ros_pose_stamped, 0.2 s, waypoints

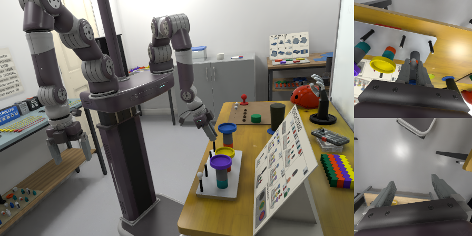R 174 -445 982, 0 -1 -100, 78 62 0, 94. L 411 68 868, 37 15 -92, -35 94 1, 20. Base. Camera 930 -759 1364, -61 70 -37, 78 61 -13
right_pose: {position: {x: 0.1739, y: -0.4448, z: 0.9817}, orientation: {x: 0.435, y: 0.901, z: -0.004, w: 0.002}}
right_gripper: {position: 0.0940}
left_pose: {position: {x: 0.4110, y: 0.0676, z: 0.8676}, orientation: {x: -0.171, y: 0.964, z: 0.042, w: 0.199}}
left_gripper: {position: 0.0201}
base: {forward: 0.0000, left: 0.0000, turn_left: 0.000}

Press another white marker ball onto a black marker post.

right_pose: {position: {x: 0.1739, y: -0.4450, z: 0.9815}, orientation: {x: 0.435, y: 0.901, z: -0.003, w: 0.002}}
left_pose: {position: {x: 0.4259, y: 0.0149, z: 0.8748}, orientation: {x: -0.170, y: 0.964, z: 0.038, w: 0.199}}
left_gripper: {position: 0.0001}
base: {forward: 0.0000, left: -0.0001, turn_left: 0.000}
